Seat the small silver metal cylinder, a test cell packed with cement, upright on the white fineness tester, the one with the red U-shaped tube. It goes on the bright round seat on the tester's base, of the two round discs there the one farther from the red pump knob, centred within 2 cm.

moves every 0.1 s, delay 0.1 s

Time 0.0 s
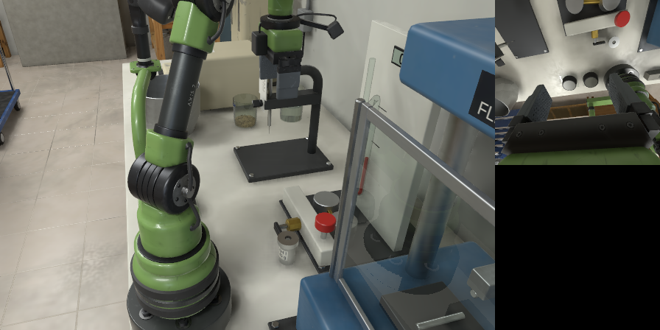C532 R514571433500600500526500403094

hold
R501508494500499500500
R502520486500497499500
R503534475500495498500
R504546466501494498500
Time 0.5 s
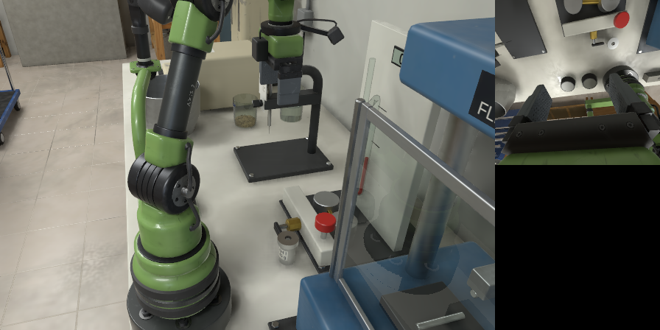C532 R514573431500600500527500404094

R504554460501493497500
R504558457501492497500
R504560456501491497500
R504560457501491497500
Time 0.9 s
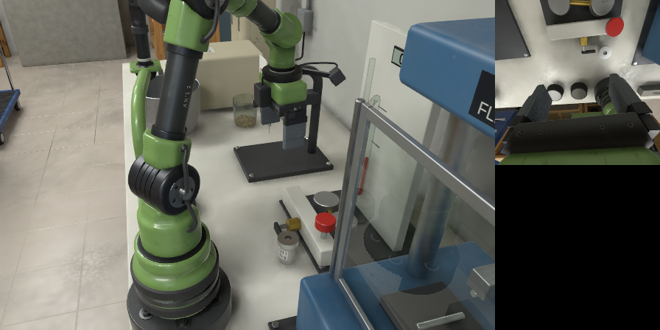C532 R515589420503600501534500406094

R505562459501491497500
R505563461501492497500
R505562466501492497500
R504559471501492497500
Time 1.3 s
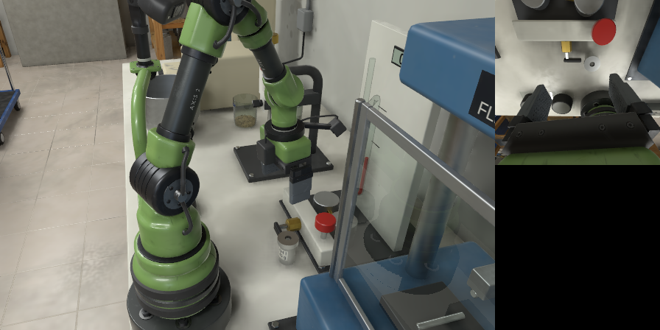C532 R517612405506600503544500410094

R504553479501493497500
R503546486501494498500
R503533492
R502518496
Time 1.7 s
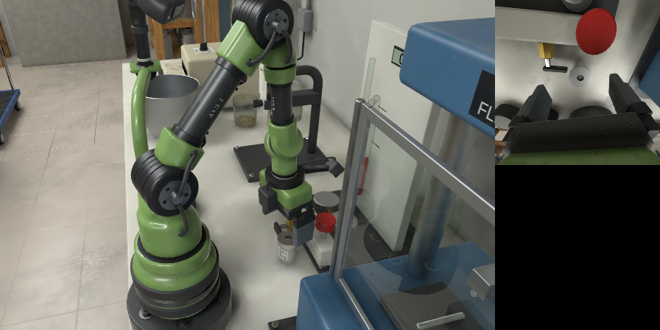C532 R518629398508600505550500414094

R502507498500499499500
R501502500
hold
hold
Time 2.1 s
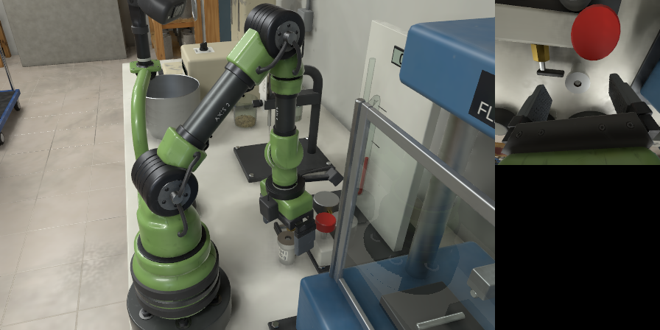C532 R519632397509599505551500414094

hold
R500508500500500500491
R500515500500500500476
R500520500
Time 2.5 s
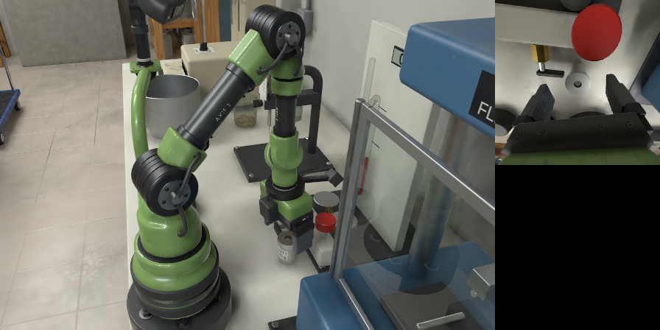C532 R519633397509599505552500414085

R499519500
R499513500
hold
hold
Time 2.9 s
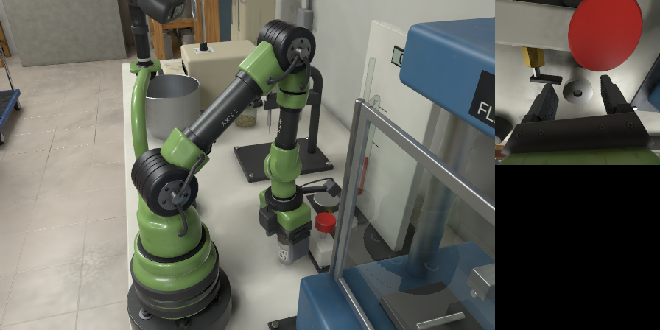C532 R518639397509599505552500414070

R500501500500500500460
R500500500500500500460
R500500500500500500460
R500500500500500500460
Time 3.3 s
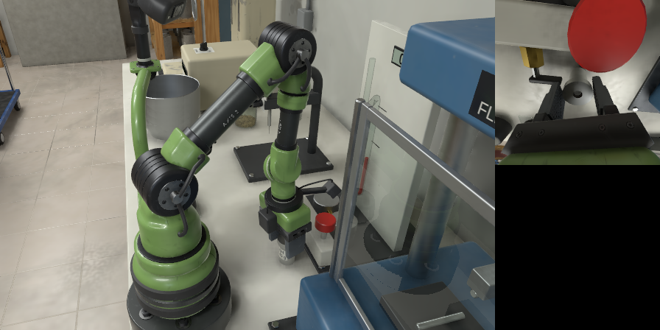C532 R518639397509599505552500414041

R500500500500500500490
R500500500500500500490
R500500500500500500490
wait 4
R500486500
R501470501500501500500
R501453504500503500500
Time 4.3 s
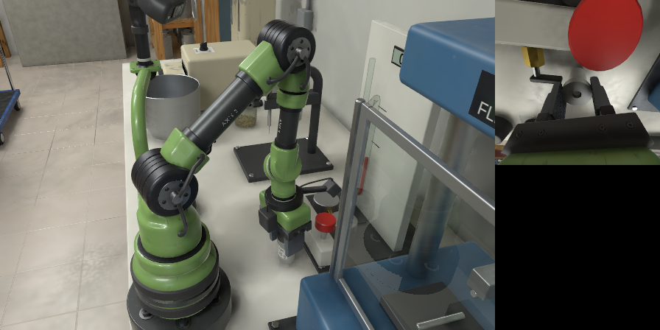C532 R518637397509599505551500414041

R501445509500505500500
R502451526500502500500
R504463543500497500500
R506479559500494500500
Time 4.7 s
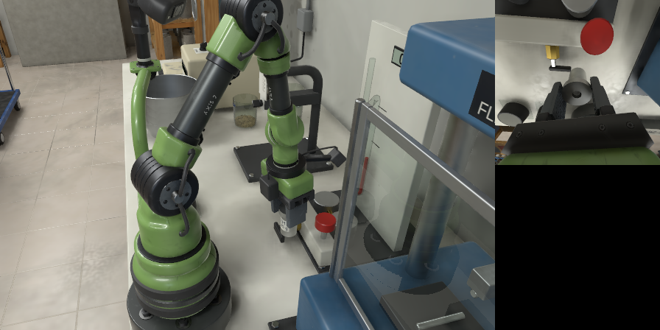C532 R519621402509599505549500413041

R508490567500493500500
R515497568500497500500
R524499565501502500500
R538500554501509500500
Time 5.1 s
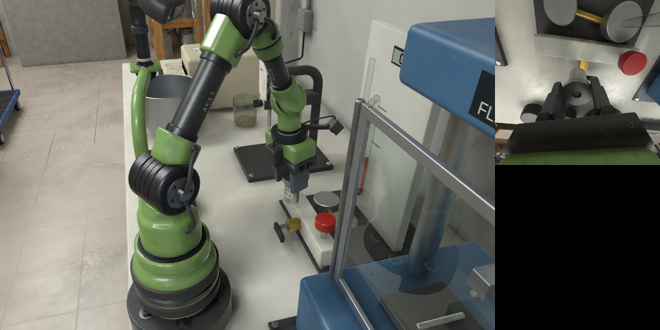C532 R523618422509600505554499416041

R549502542501514500500
R552508529501514499500
R547515519501512499500
R534522511
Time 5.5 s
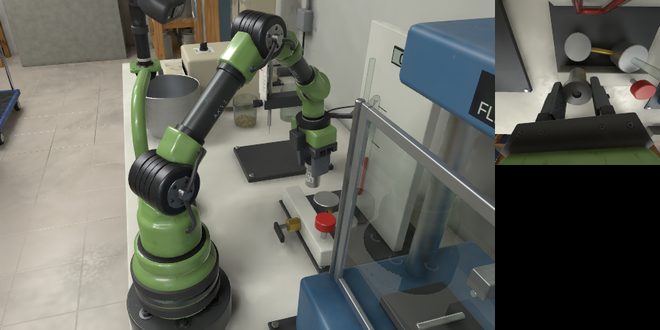C532 R537619435509600504542500409041

R522524506
R511519502500502500500
hold
hold
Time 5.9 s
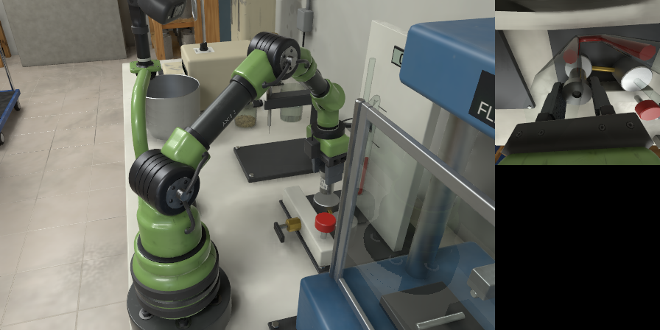C532 R544626437509599504538500407041

hold
hold
R499506501
R499511501
R499513501
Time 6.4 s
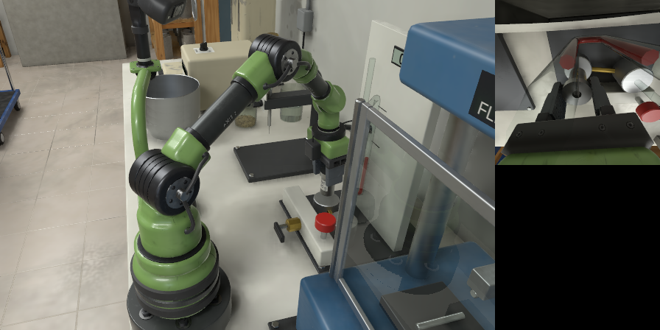C532 R544626437509599504537500407041

R499510500
hold
R500503500
R500501500
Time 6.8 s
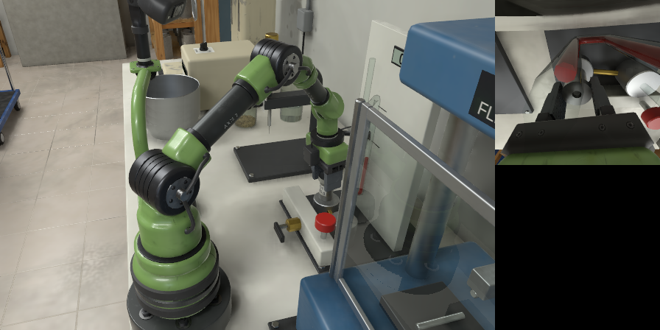C532 R544630437509599504537500407041

hold
hold
R500500500500500500519
hold
hold
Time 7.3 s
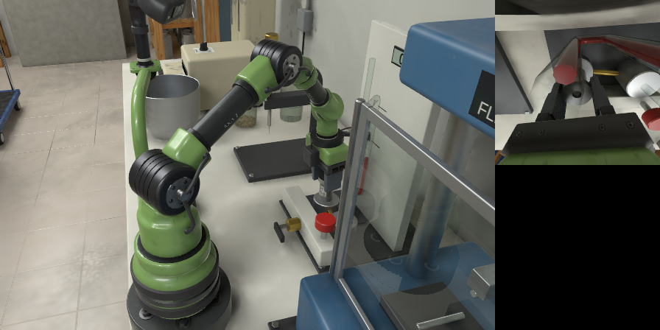C532 R544630437509599504537500407045

hold
R496491498500500500510
R490475496500501500500
R479459492500501500515
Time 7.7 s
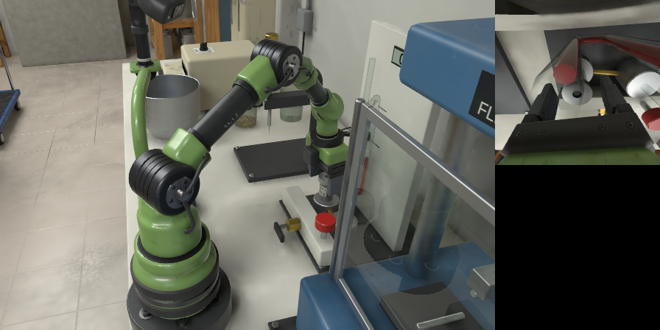C532 R544630437509599504537500407069

R468450489
R461450486500500500509
R459455486
R466466488500499500500
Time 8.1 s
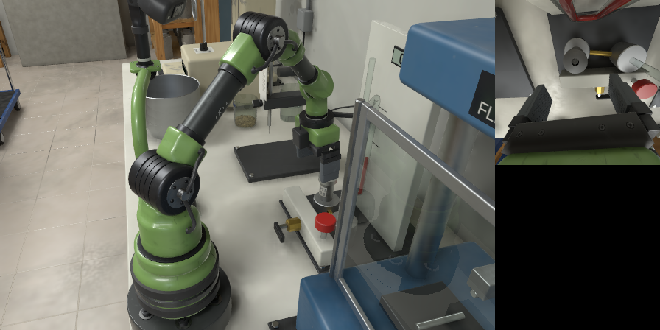C532 R535616434510599504537500407094

R478480493
hold
R496498499
hold
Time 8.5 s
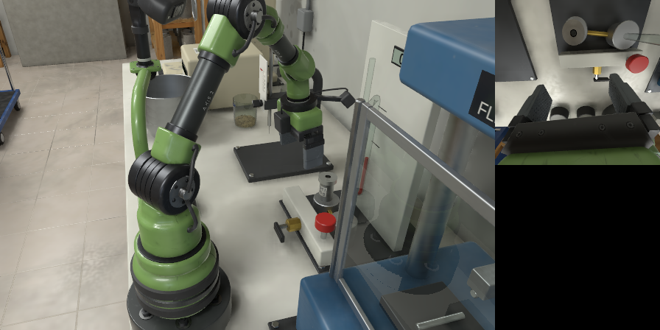C532 R527607432510599505537500407094

hold
hold
hold
hold
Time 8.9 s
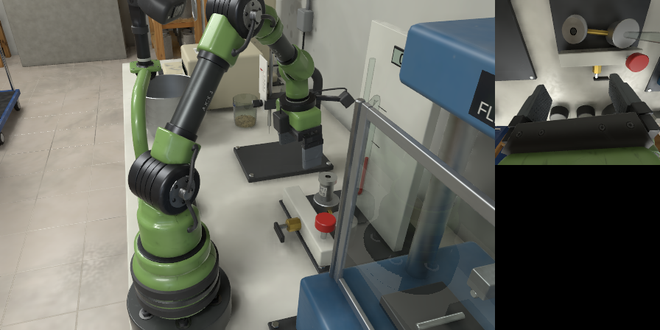C532 R526607431510599504538500407094

hold
hold
hold
hold
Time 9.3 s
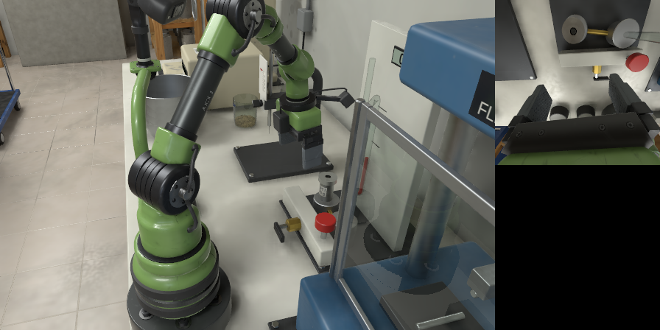C532 R527607431510599504538500407094

done
